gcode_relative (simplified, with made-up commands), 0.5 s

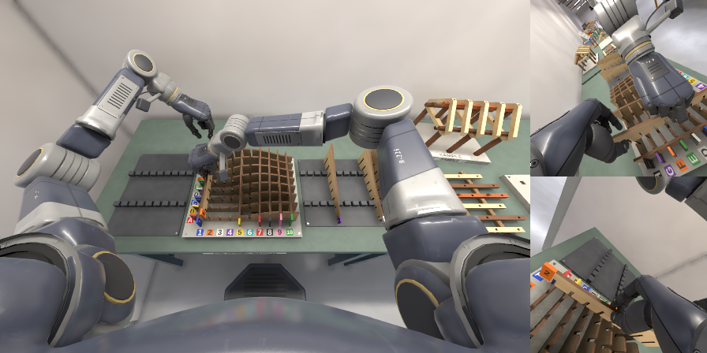R 443 201 158, 14 8 -99, 1 100 8, 1, tips 14 38 124, 23 53 126, 6 54 125, -10 42 56, -22 42 51. L 558 215 220, -5 0 -100, 0 100 0, 10, tips 15 -29 125, 15 -64 126, 6 -44 75, -10 -40 66, -22 -39 59. Base. Head 0 57. Camera 105 2 663, 54 0 -84, 0 -100 0

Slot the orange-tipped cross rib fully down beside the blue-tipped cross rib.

T1 G91 G1 X-0.2 Y-0.1 Z-2.5 A0.4 B0.5 C-0.2 S0.0
T2 G91 G1 X-0.4 Y-9.5 Z-35.4 A0.0 B0.0 C0.0 S5.8
T2 M100 (thumb) 0.0 -2.2 0.0
T2 M100 (index) -0.1 1.4 0.4
